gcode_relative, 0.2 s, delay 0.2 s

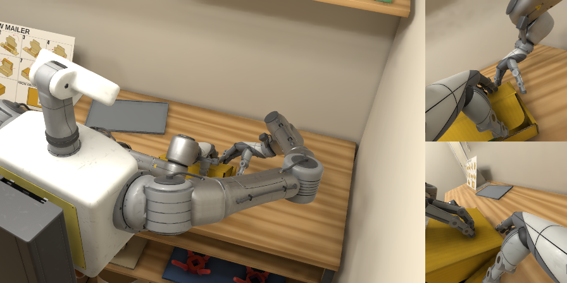R 609 -124 877, -70 29 -65, 53 82 -21, 104, tips 9 -10 133, 24 108 136, 6 113 136, -11 113 131. L 523 -107 928, 12 -18 -98, -96 -28 -7, 85, tips 11 -2 135, 25 -102 137, 6 -105 136, -12 -106 132. Base. Camera -522 -645 2111, 66 34 -67, 50 -86 6

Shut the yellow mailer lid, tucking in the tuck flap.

T1 M100 (index) -0.6 -1.2 0.8
T2 G91 G1 X0.7 Y0.3 Z-2.0 A0.8 B-2.0 C0.0 S83.6
T2 M100 (thumb) 0.4 -1.0 0.2
T2 M100 (index) 0.0 1.6 0.1
